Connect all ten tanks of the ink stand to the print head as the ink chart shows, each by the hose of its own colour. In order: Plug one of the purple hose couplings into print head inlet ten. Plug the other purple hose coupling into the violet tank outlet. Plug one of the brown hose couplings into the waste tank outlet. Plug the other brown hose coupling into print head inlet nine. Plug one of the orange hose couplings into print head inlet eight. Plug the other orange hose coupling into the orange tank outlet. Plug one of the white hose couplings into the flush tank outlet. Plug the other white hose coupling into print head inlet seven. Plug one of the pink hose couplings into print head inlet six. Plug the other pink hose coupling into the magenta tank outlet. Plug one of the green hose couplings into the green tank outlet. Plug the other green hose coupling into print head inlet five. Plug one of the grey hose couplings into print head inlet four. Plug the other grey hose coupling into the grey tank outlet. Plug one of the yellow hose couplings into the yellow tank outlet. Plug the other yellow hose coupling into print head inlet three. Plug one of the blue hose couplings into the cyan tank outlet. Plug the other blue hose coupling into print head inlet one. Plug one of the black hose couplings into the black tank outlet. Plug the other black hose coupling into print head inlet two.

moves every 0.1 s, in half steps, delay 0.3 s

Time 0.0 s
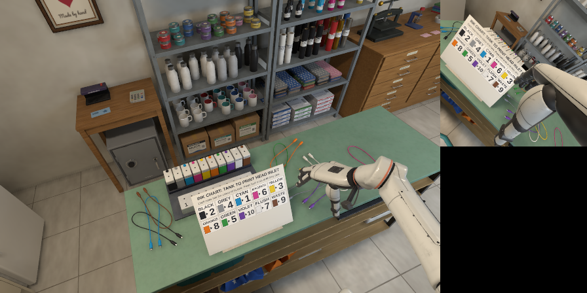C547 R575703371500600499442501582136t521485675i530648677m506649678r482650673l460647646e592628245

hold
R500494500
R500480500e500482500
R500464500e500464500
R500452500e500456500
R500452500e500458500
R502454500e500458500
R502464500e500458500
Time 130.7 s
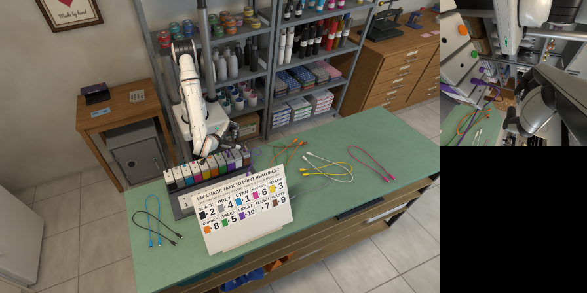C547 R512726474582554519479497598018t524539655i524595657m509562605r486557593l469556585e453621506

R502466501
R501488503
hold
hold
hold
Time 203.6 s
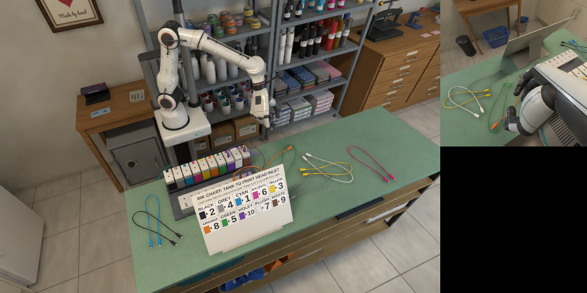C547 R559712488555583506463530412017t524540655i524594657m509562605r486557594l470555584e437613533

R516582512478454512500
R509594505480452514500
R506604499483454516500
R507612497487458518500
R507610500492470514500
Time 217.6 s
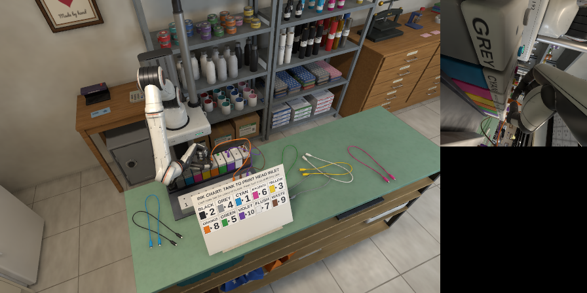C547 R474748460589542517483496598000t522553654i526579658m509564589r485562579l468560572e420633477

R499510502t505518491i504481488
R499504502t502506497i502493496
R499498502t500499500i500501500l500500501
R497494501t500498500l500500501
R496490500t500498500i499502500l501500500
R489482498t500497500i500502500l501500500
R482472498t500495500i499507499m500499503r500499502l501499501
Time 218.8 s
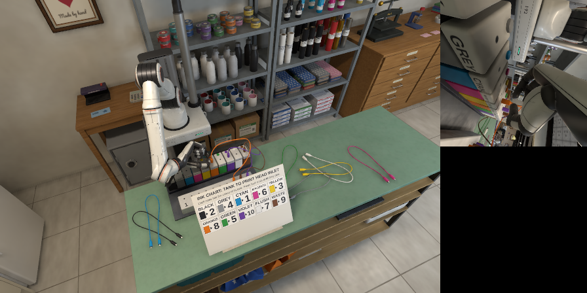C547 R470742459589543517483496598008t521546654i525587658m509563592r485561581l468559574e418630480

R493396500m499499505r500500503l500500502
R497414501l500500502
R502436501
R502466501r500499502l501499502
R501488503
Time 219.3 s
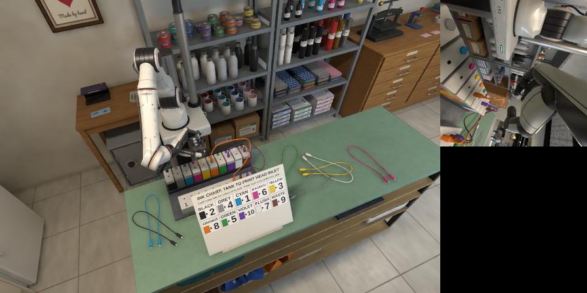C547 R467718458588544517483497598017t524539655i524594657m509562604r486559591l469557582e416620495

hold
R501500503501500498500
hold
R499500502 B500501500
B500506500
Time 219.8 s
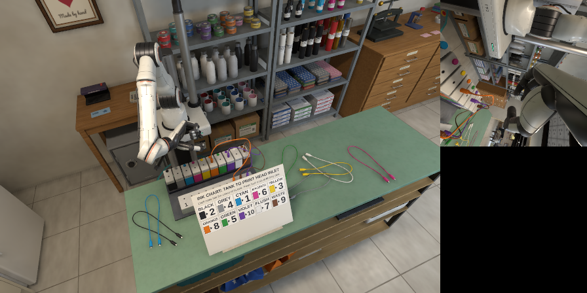C547 R467709458589543517482497598017t524539655i524594657m508562605r486557594l470555585e416618499

B500516500
B500528500
B500540500
B500549500
B499556501
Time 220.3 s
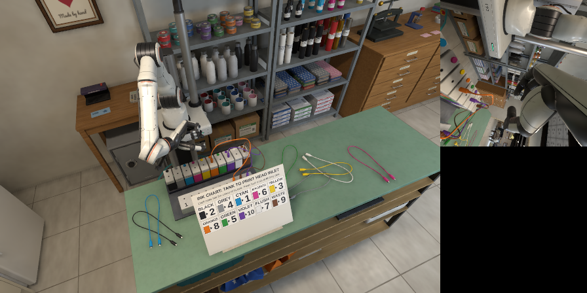C547 R469709459589542517483496598017t524539655i524594657m508562605r486557594l470555585e419618500

B499561501
B500564500
B500566500
B500565500
B500562501
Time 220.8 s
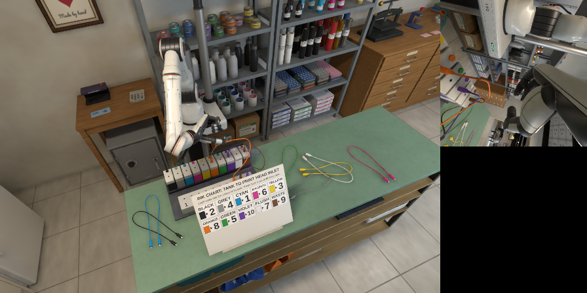C547 R495709469589542518482496598017t524539655i524594657m508562605r486557594l470555585e444618510

B500554501
B499546500
B499537500
B500526500
B500515500
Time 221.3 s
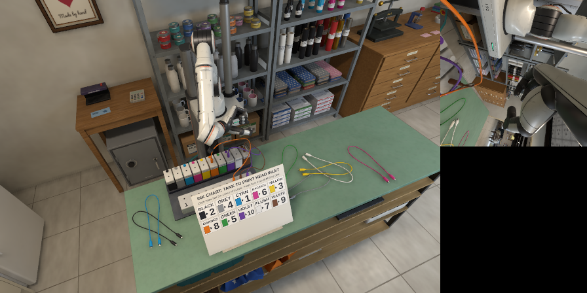C547 R527710482589543518482496598017t524539655i524594657m508562605r486557594l470555585e476618522

hold
hold
hold
hold
hold
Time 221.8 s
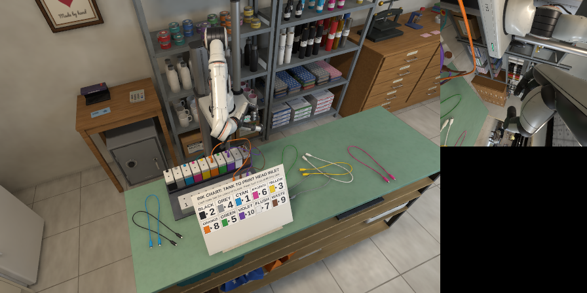C547 R538710486589543518482496598017t524539655i524594657m508562605r486557594l470555585e487618527

R517480499497498498500
R537462497490492494500
R550454496476482485500
R554454493464474475500
R555460491461470469500
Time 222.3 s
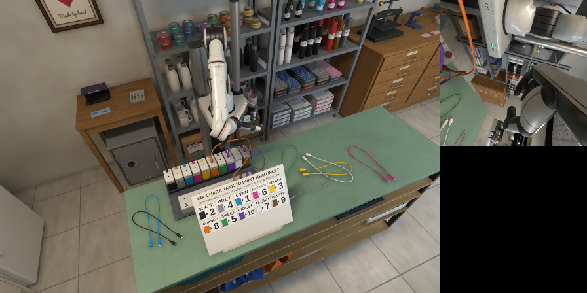C547 R539708486589542518482497598017t524539655i524594657m508562605r486557594l470555585e488618527

R556466490462468467500
R557474488463468465500
R557478488465466465500
R556484490468466464500
R556488490468466464500
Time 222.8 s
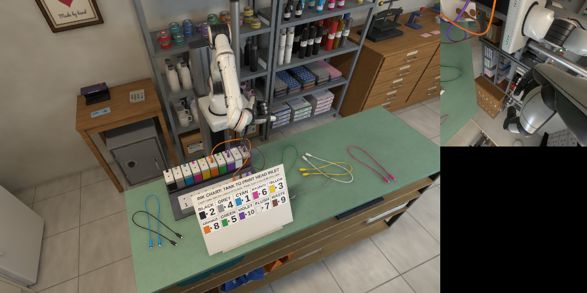C547 R554697484591529529462532587017t524539655i524594657m508562605r486557594l470555585e492617530

R557492488469466462500
R555494487471466463500
R554498489472466462500
R553498490472466462500
R553500490472466462500
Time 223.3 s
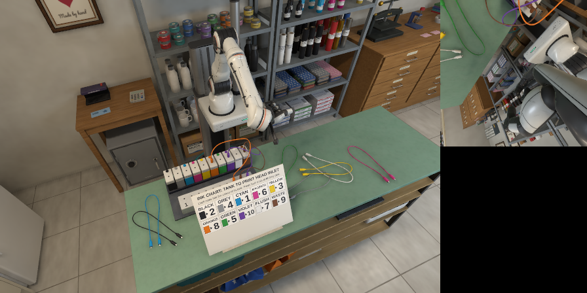C547 R570692482584510554455569557017t524539655i524594657m508562605r486557594l470555585e499621524

R551498489472466462500
R550498491474468463500
R550498491474468463500
R550498491474468463500
R549496493472466462500
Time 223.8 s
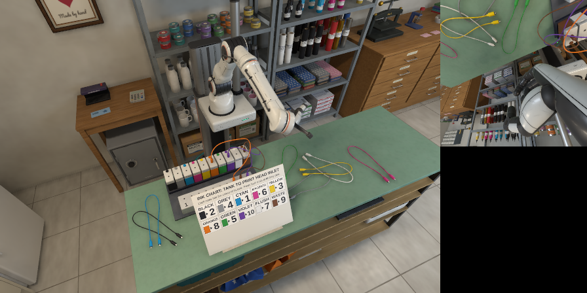C547 R584691480561500579471593522017t524539655i524594657m508562605r486557594l470555585e508628516

R547494492472466462500
R546494493472466462500
R545496495474466463500
R545494495474466463500
R545494495474466463500
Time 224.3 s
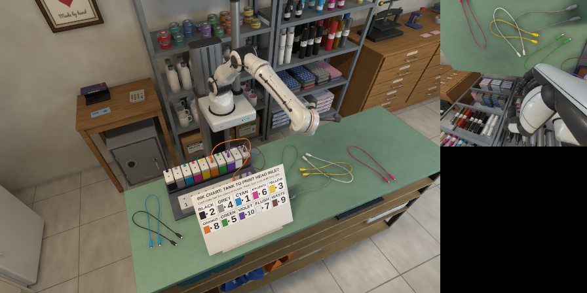C547 R596691479531506595505600493017t524539655i524594657m508562605r486557594l470555585e518636510

R544496497472466462500
R542500497473466464500
R542502497473464464500
R542506497475462464500
R540510499474462465500
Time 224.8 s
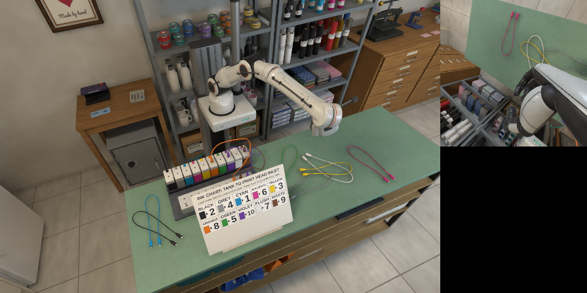C547 R608692478501525597544587477017t524539655i524594657m508562605r486557594l470555585e527645507

R538518500474462465500
R534522502477460465500
R529530502479458466500
R525536501478458467500
R518544502479456469500
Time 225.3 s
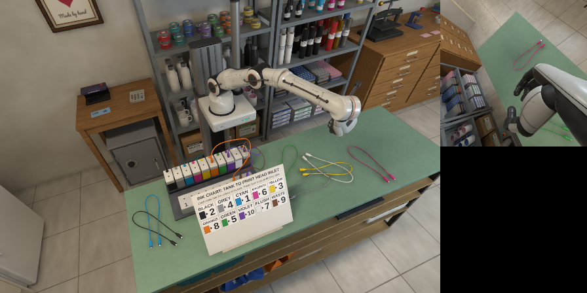C547 R618696477478551583577562482017t524539655i524594657m508562605r486557594l470555585e536655505

R511548505483454471500
R506556506485452472500
R503560507485450472500
R500564507486450473500
R497568508488450474500
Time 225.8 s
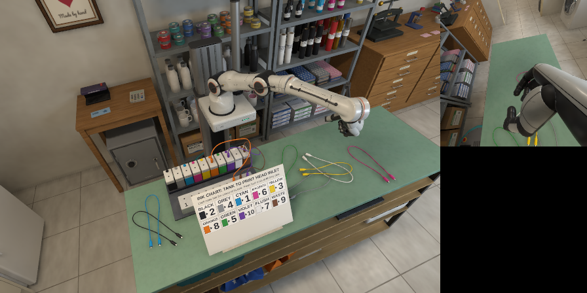C547 R624708476466573559593534511017t524539655i524594657m508562605r486557594l470555585e543665505

R493574507491448473500
R493580507494448472500
R493592507495448474500
R490600508497450475500
R488606509498460480500
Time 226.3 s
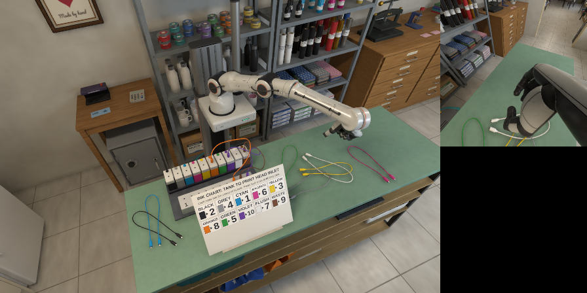C547 R625727476465588532584514552017t524539655i524594657m508562605r486557594l470555585e546669506

R485604509500472488500
R485588509501488494500
R486566508
R490532505498500499500
R496508502
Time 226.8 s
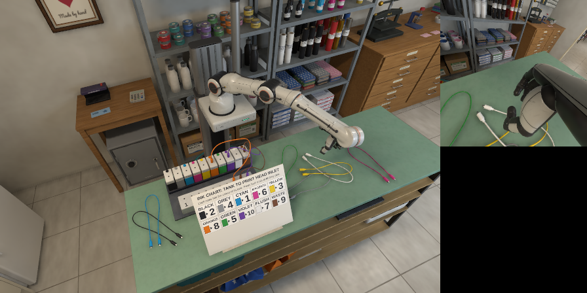C547 R623755477474595518558501581017t524539655i524594657m508562605r486557594l470555585e550678505

hold
hold
hold
hold
R496496502
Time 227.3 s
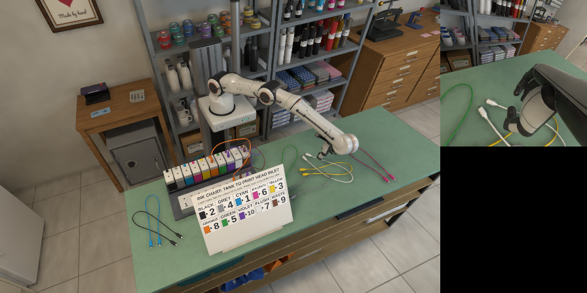C547 R622765478474595518557500582017t524539655i524594657m508562605r486557594l470555585e550679505

hold
hold
hold
R478512517t501505500i501495500
R458526533t501506498i501494498m500500499r500500498l500501499
R450536539501498498500t500501500i500498500m500500501r499500500l500501500
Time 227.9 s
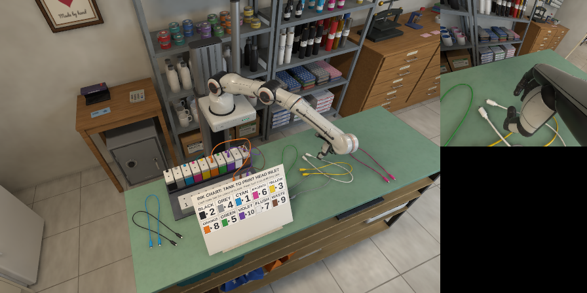C547 R622764478474595517557500582017t524539655i524594657m508562605r486557594l470555585e550678505

R455536535t500501499i500497499m501500500r500500499
R466536524500498500500t501507497i502490496m500500497r500500497l501500498
R480530513t500501500i500498500m500501500r500500501l501499500
R490522508t501504499i501495499m500500499r500500499l501500499
R495514504t500497503i499505503m500500503r500500502l500500502
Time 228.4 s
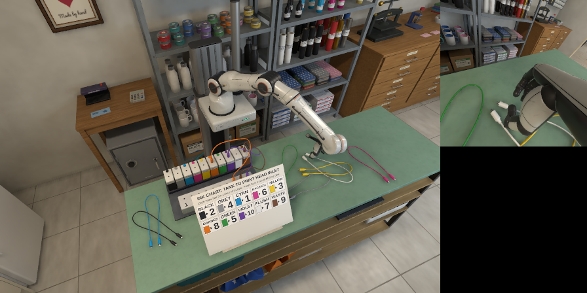C547 R613772486475595518556500583012t524543654i525591656m509561605r486557593l469556584e547666508

R500504507l500500501
R506500513t499497501
R510500518
R512502519
R512504522
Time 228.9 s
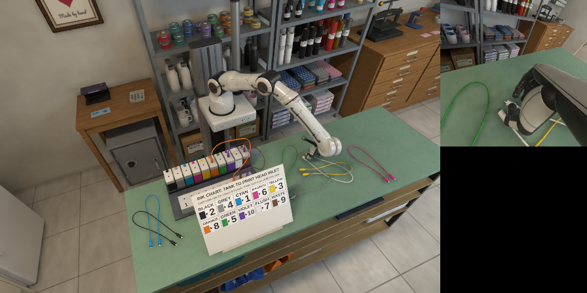C547 R611778488474595517556500583007t525546655i525588656m509561605r486557593l470556585e547666508

R513502525
R513500525
R511498521
R506498513
hold
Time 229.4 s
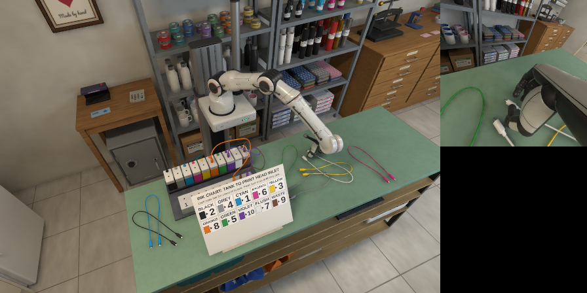C547 R614779493474595517556500583010t524544654i525589657m509561606r486557594l470555585e549666510

R493496493
R487498487
R488502488
R494504494
R497502498
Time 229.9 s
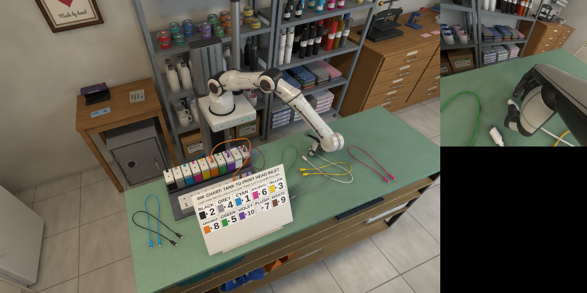C547 R616779495474595517556500583010t524544654i525589657m509561606r486557594l470555585e549666511

hold
hold
hold
hold
Rt500507500i500495500
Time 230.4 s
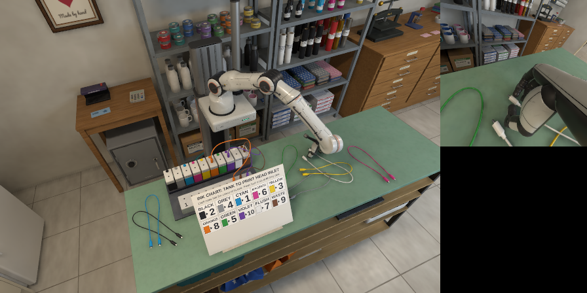C547 R614780494474595517556500583010t524544654i525589657m509561606r486557594l470555585e549667510

R497500501
Ri500495500
Ri500494500
Rt500497500i500499499
Rt501505496i502492495m500501498r500500498l500500498
Rt502515492i503485491m500500495r500500496l501500496
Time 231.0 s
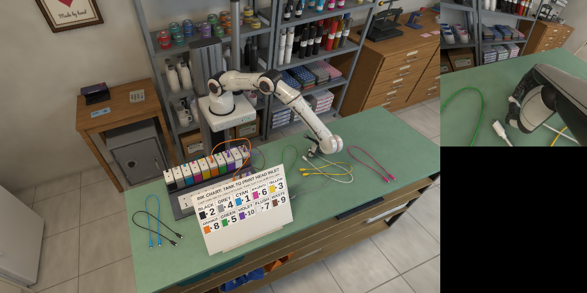C547 R614780493474595517556500583001t524550654i525585657m509561606r486557594l470555585e549667510

Rt503523488i504478487r500500496
Rt503521490i504480489m500500495r500500496l501501496
Rt503522490m500500495r500500496l501501496
Rt503522489i503480488r500500496
Rm500500496r500501496l500501497
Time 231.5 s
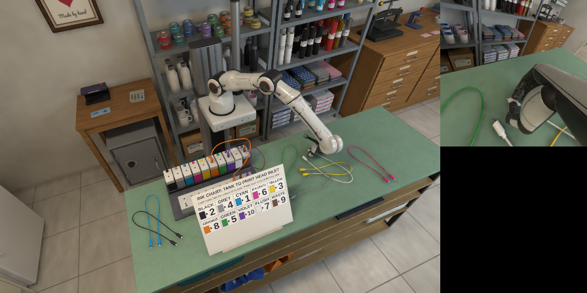C547 R614780493474595517556500583000t524552653i527580655m509562601r486557590l470556582e549667510

Rm500500496r500501496l500501497
hold
Rm500500496r499501496l500501497
hold
Rm500501497r499502498l500501498
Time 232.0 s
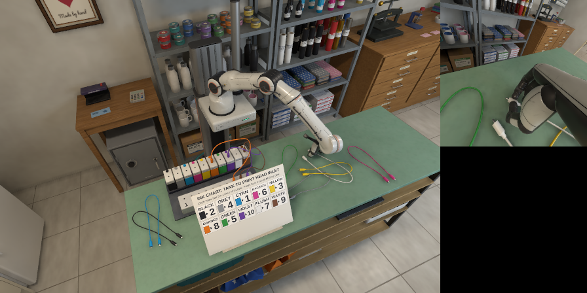C547 R614780493474595517556500583000t524552654i526580656m509562595r486558584l470557576e549667510

hold
Rm500502498r500502499l500501499
R499494502
R499484502
R497470501
R496460502
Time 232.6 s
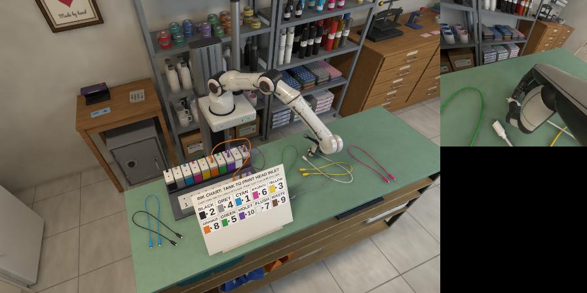C547 R614780493474595517556500583000t524552654i526580656m509563590r486559580l469559573e549667510

R498452499
R501444498
R504436493
R510430487
R514426481
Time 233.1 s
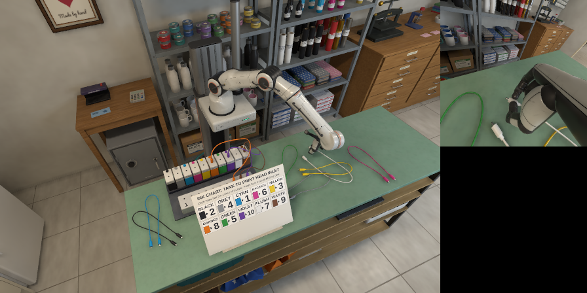C547 R615772493475595517556500583000t524552654i526580656m509564589r486560580l469559573e547662511

R518426478
R521426473
R522430471
R524432468502506501500
R527432467501514498500
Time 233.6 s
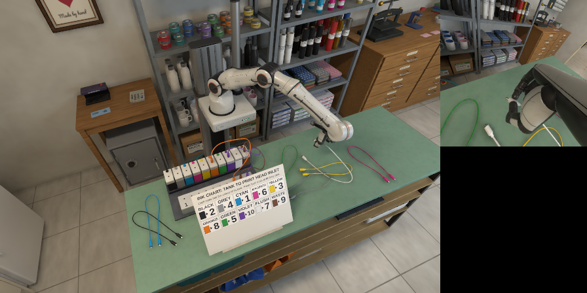C547 R618754489475595517556500583000t524552654i526580656m509564589r486560580l469559573e546659512

R527434465499524497500
R527434465499528497500
R525434464499532494500
R524432465500536493500
R521428466498538492500
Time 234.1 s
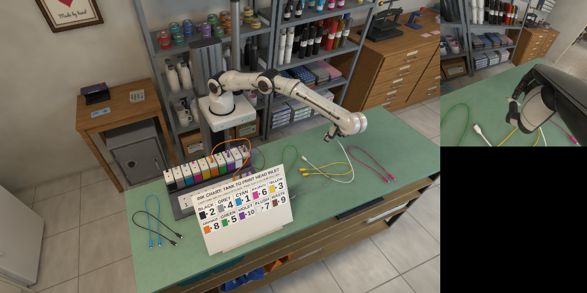C547 R626735480477595520564499577000t524552654i526580656m509564589r486560580l469559573e547665509

R520426468498540492500
R518426471498544492500
R514424473496546491500
R512420477496548491500
R508418479497548489500
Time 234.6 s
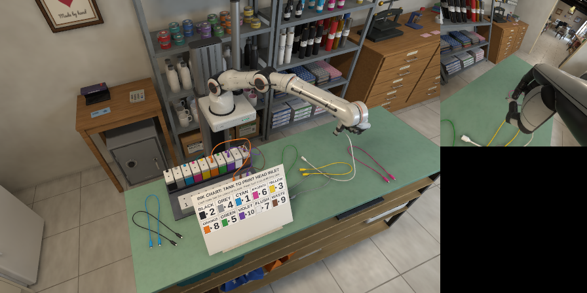C547 R634717471489596525585496552000t524552654i526580656m509564589r486560580l469559573e542660507

R507420481497550489500
R503418483496552491500
R503418488496552491500
R501416491495552490500
R498418492495548492500
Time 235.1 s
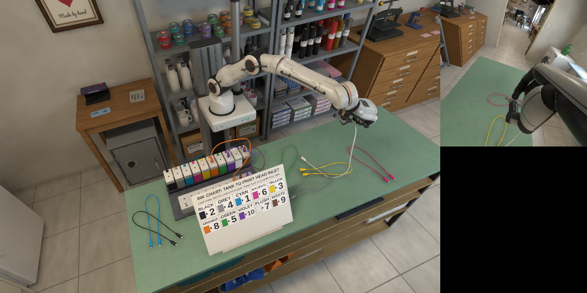C547 R639697465506597526599491511000t524552654i526580656m509564589r486560580l469559573e531640516

R496420495495546492500
R496428495495544492500
R496432500497542493500
R496434500497540493500
R496436500497536493500
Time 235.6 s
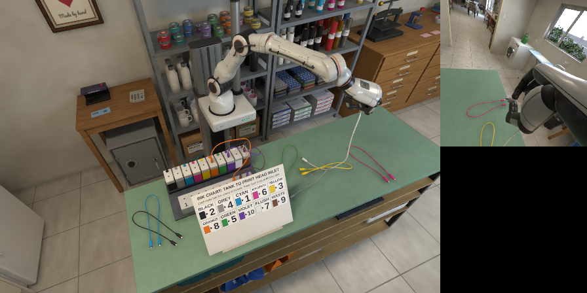C547 R640676461522596517593485466000t524553654i526580656m509564589r486560580l469559573e520624530

R496436500496534495500
R496438500496532495500
R496438500498532496500
R497432498498534496500
R497426498498536496500
